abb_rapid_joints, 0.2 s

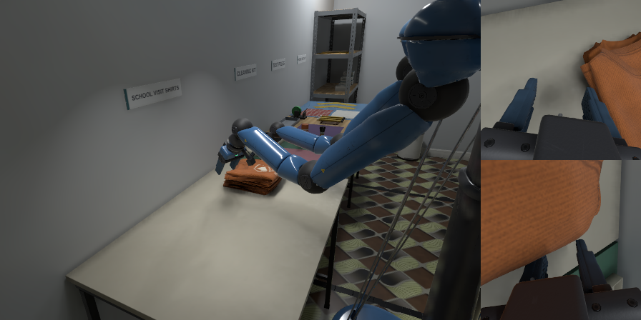R joints 17 30 68 10 -65 -108, 718 -372 48, 57 -1 -82, 82 -2 57, 40. L joints -23 37 75 2 -81 -3, 700 -50 148, 47 -23 -85, -43 -90 0, 61. Torso joints 673. Base. Camera 166 894 619, 41 -83 -37, -90 -43 -3
T_ROB_R: MoveAbsJ [16.9,30.0,68.3,10.2,-64.9,-107.5], vmax, fine, tool0;
T_ROB_R: g_MoveTo 40.1;
T_ROB_L: MoveAbsJ [-22.5,37.3,75.1,1.9,-80.7,-2.9], vmax, fine, tool0;
T_ROB_L: g_MoveTo 61.5;
Set_torso [673.3];
Set_base [0.0,0.0,0.0];

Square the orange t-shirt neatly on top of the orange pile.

T_ROB_R: MoveAbsJ [16.5,31.6,67.2,8.9,-67.8,-106.7], vmax, fine, tool0;
T_ROB_L: MoveAbsJ [-22.3,34.8,74.4,1.1,-74.3,4.6], vmax, fine, tool0;
Set_base [-0.1,0.0,0.0];
